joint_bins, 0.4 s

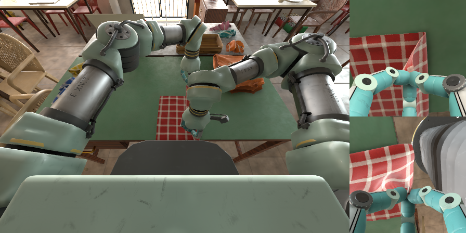R joints 93 23 -95 139 -124 104 123, 300 -76 948, 0 -1 -100, -76 65 -1, 0, tips 0 -9 143, 5 5 142, -5 3 142. L joints 97 -8 -107 50 -102 96 -39, 581 -76 951, -1 -1 -100, 42 -91 1, 0, tips 0 8 142, 7 0 141, -8 -2 142. Torso joints 368. Base. Head 0 58. Camera 95 -2 1388, 53 0 -85, 0 -100 0

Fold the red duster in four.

126 91 116 99 125 137 129 45 128 128 128 128 128 128 128 128 128 118 161 138 164 126 102 144 40 128 128 128 128 128 128 128 128 128 128 128 128 128 128 128
